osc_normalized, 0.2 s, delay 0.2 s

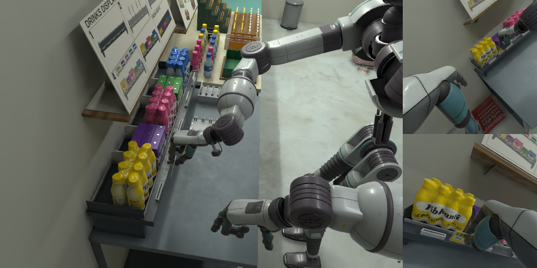R 738 288 216, 33 9 -94, 93 -21 31, 0, tips 22 47 153, 25 65 155, 9 56 79. L 487 648 357, 0 1 -100, -99 17 1, 85, tips 21 14 152, 22 -130 152, 9 -54 93. Base. Camera 562 1095 1089, 8 -74 -67, -99 -15 5

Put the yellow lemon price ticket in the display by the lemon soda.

[0.056, 0.189, -0.024, 0.016, 0.000, -0.003, 1.00, 0.000, 0.000, 0.000, 0.000, 0.000, 0.000, 0.000, 0.000, 0.000, 0.000, 0.000, 0.000, 0.000, 0.000, 0.000, -0.43, 0.000, 0.000, 0.000, 0.000, 0.000, 0.000, 0.000, 0.000, 0.000, 0.000, 0.000, 0.000]
